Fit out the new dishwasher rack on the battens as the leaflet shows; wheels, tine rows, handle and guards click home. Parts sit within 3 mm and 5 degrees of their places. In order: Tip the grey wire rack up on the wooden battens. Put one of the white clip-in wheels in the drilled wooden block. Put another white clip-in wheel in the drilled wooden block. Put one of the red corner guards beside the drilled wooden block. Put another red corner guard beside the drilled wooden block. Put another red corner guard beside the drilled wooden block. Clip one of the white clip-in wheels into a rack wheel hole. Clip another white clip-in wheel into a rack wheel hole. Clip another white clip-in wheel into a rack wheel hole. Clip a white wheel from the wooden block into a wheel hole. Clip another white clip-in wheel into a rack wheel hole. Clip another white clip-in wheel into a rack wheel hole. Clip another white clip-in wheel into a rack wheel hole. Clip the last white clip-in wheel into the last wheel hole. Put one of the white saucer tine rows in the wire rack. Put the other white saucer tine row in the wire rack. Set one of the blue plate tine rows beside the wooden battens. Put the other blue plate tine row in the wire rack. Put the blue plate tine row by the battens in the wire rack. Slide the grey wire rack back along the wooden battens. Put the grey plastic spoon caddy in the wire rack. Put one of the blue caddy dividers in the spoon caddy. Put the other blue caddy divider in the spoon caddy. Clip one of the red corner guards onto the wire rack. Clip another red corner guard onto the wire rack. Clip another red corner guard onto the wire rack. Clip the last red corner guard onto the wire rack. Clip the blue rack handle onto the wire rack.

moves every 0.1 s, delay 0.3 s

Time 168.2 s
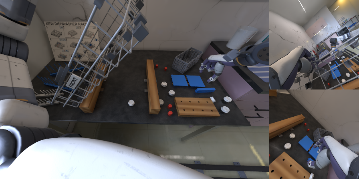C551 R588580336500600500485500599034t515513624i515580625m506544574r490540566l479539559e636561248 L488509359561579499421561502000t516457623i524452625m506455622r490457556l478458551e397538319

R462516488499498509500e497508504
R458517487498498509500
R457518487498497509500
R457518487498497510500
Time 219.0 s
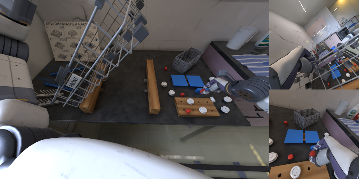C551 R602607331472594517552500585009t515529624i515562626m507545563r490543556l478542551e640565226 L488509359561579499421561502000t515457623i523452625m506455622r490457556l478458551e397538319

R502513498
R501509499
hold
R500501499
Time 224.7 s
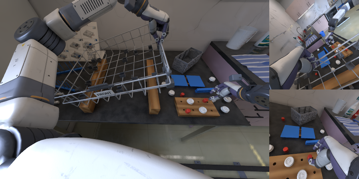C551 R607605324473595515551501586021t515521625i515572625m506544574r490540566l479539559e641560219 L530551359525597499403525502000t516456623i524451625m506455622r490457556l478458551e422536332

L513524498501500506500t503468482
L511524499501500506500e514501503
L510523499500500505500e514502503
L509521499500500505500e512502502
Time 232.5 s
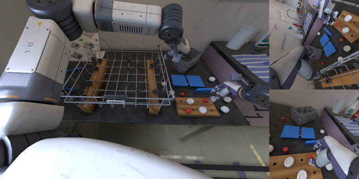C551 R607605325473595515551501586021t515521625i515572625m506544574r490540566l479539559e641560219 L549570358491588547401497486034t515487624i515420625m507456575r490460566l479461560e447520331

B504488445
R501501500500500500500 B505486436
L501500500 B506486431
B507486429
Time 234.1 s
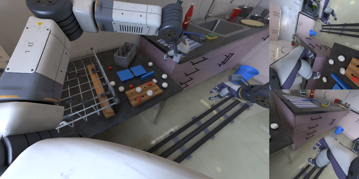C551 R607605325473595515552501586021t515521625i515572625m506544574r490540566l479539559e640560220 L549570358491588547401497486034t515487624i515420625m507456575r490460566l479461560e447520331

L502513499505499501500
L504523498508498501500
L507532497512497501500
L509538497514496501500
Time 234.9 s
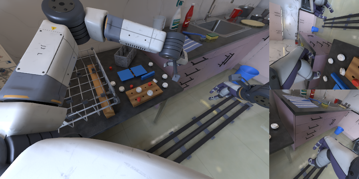C551 R607605325474595515552501586021t515521625i515572625m506544574r490540566l479539559e641560220 L551583357487578561402498481034t515487624i515420625m507456575r490460566l479461560e454524333

L502524499503499500500e509515502
L500517500
L500509500
L500505500
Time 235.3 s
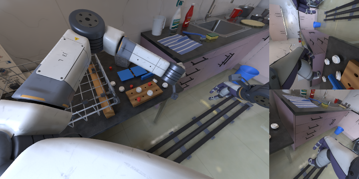C551 R607605325474595515552501586021t515521625i515572625m506544574r490540566l479539559e641560220 L554598357483568572403500477034t515487624i515420625m507456575r490460566l479461560e464532334

hold
hold
hold
L499504500
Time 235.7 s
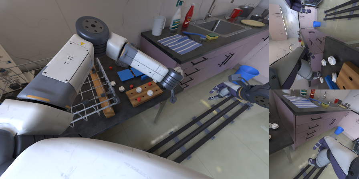C551 R607605325474595515552501586021t515521625i515572625m506544574r490540566l479539559e641560220 L554603357483567572403500477034t515487624i515420625m507456575r490460566l479461560e465536334

L499510500
L499517500
L500522500
L500523500501500500500
L499523500
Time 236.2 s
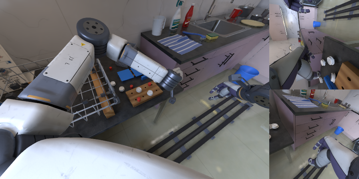C551 R607605325474595515552501586021t515521625i515572625m506544574r490540566l479539559e641560220 L554605357483567572403500477034t515487624i515420625m507456575r490460566l479461560e465537335

L499520500e498522502
L499517500e497523502
L499513500e498515501
L500508500e501506500
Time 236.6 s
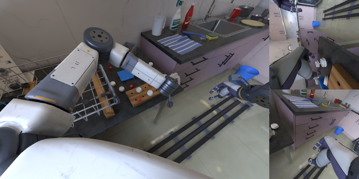C551 R607605325474595515552501586021t515521625i515572625m506544574r490540566l479539559e641560219 L554615357483567573403500477034t515487624i515420625m507456575r490460566l479461560e466544335

hold
hold
Lt500494500i500505500
hold
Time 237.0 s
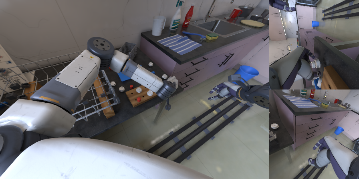C551 R607606325474595515552501586021t515521625i515572625m506544574r490540566l479539559e641560219 L554621357483567573403500477034t515487624i515420625m507456575r490460566l479461560e466551335

Li500505500
Lt500496500i500505500
Lt500497500i500505500
Lt500497500i500505500
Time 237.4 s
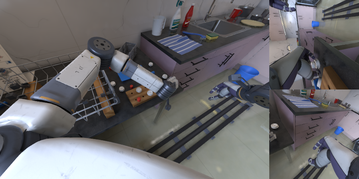C551 R607605325474595515552501586021t515521625i515572625m506544574r490540566l479539559e641560220 L554621357483567573403500477030t515484624i515422625m507456575r490460566l479461560e466551335

Lt500496500i500505500
Lt500496500i500505500
Lt500496500i500505500
Li500504499m500500499
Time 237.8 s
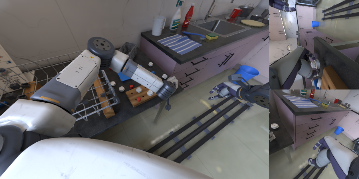C551 R607605325474595515552501586021t515521625i515572625m506544574r490540566l479539559e641560220 L554621357483567573403500477021t515479624i515429625m507456575r490460566l479461560e466551335

Lt500492498i501509497m500500497r500500498l500499498
L500501500t501486497i502513496r500500497l501500497
Lm500500497l501500497
Lt502485497i502513497m500500497r500500497l501499497
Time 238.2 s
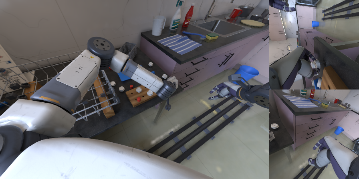C551 R607605325474595515552501586021t515521625i515572625m506544574r490540566l479539559e641560220 L554621357483567573403500477018t515478625i515432626m507456574r490460566l479461560e466551335

L500500500m500500497r500500497l501499497
Lm500500497
Lm500500497r500500497l500500498
R500500501t500507500i500494500
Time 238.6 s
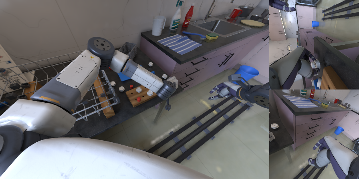C551 R607605325474595515552501586021t515521625i515572625m506544574r490540566l479539559e641560220 L554621357483567573403500477017t515477624i515433625m507456571r490460563l479461556e466551335

R500497506500499499500t500502500i500498500 L500497500m500500497r500499497l500500498
R500494514501498498500t500507499i501494499m500500499r500500499 L500492500
R499489526502496497500t500505500i500495500m500500501r500501500 L500484501m500500497r500499498l500499498
R499485536503494495500i500496500m500500501r500500501 L498477501499499500500
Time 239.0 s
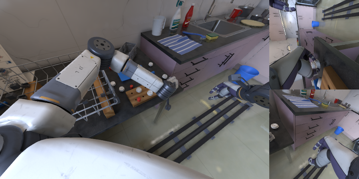C551 R607605325474595515551501586017t515524625i515569625m506544574r490540566l479539559e641560220 L554621357483567573403500477017t515477624i515433625m507456567r490460559l479460553e466551336

R498482542504493494500t500503500i500497500m500500501r500500501 L494471504497498499500
R498480545504493494500t500501500i500499500 L488468508495495497500m500499499r500499499l500499500e481479502
R498480546504493494500t500506498i500494498m500500499r500500499 L481470512492492494500e474481502
R499481546504493494500t500502500i500497500m499500500 L476473515490490492500e467486502
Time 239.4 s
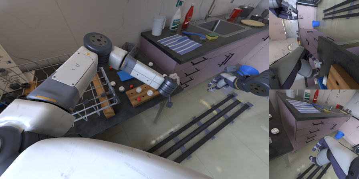C551 R606601335477596516546497589010t515529624i515565625m506544574r490540566l479539559e640563229 L553615357482567572403500476017t515476624i515433625m507456564r490459557l478459551e465547336

R499481545504493494500t500503499i500498499m500500499 L473475517489489492500r499498499e465489501
R498480546504493493500t501507498i501495498m500500497r500500497l500500498 L471475518488488492500e466488499
R498481546504493493500t500501500i500501500m500500501r500500501l500500501 L471476517488488492500
R499481545504493494500t500504499i500497500m500500499r500500499l500500499 L472476518488489492500
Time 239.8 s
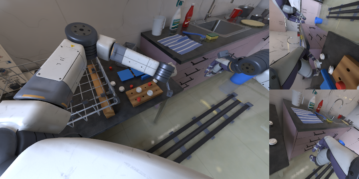C551 R606593355484597519536488593004t515533623i516561624m506544574r490540566l479539559e636565247 L546602361481576563406505466017t515476624i515433625m507455563r490458556l478458551e454540336

R499480545504493494500t500507498i501493498m500500497r500500497l500500498e481489535 L472476518488489492500
R499480546505493494500t501509497i502490497m500500497r500500497l501500497e478487537 L471476518488488491500
R498480546505493494500t499496502i499504502m500500502r500500502l500500502e475487536 L470476518489488491500
R499481545504493494500t499491503i498508503m500499503l500499502 L471477518489488492500
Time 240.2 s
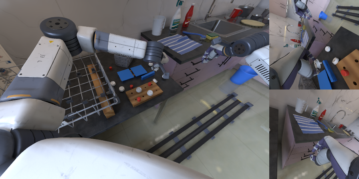C551 R606583377491597523522480595000t516537623i516558624m506544573r490540565l478539558e629563264 L532591369482589542415508447017t515476624i515433625m507455563r490457556l478458551e439536336

R499482543504494494500m500500502r500500502l500500502 L471476518488488492500
R499484539504494494500m500500501r500500501l500500501 L471477518488489492500
R500488529503496495500 L470477518488489492500
R500492519502498497500m500500501 L470477518488488492500
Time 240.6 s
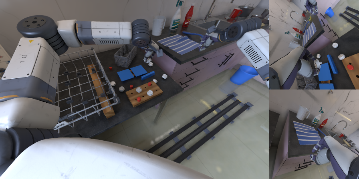C551 R605575397497596527510473596001t515535624i516560625m506543573r490540565l478539559e618557280 L520581376489597524428508431017t515476624i515433625m507455563r490457556l478458551e426534333

R501496509502499499500 L471477517489488492500e483496492
L472477517489489492500e486496493
L472478517489489492500e488497494
R500501500500500500500 L474480515490490493500
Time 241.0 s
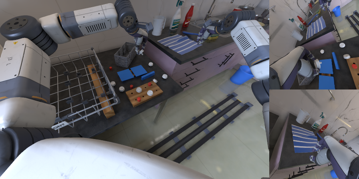C551 R605570408500595530503470595004t515533624i515561625m506543574r490540566l478539559e606552290 L507571383499600505441503419017t515476624i515433625m507455563r490457556l478458551e418534330

R500501500 L479485512492492494500
L487491508495495496500
L494495504
hold
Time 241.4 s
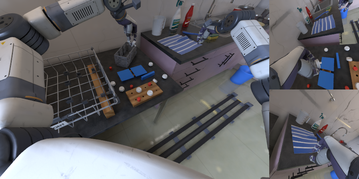C551 R605570408500595531502469595005t515533624i515561625m506543574r490540566l478539560e605552291 L497563388509599491453497412017t515476624i515433625m507455563r490457556l478458551e412532327

hold
hold
hold
hold
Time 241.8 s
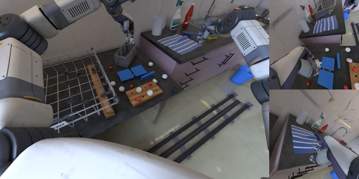C551 R605570408500595531502469595005t515533624i515561625m506543574r490540566l478539560e605552291 L493560390514598488457494410017t515476624i515433625m507455563r490457556l478458551e411532327

B498502503
B492508511
B484516523
B476525536
B470533546
B466540553
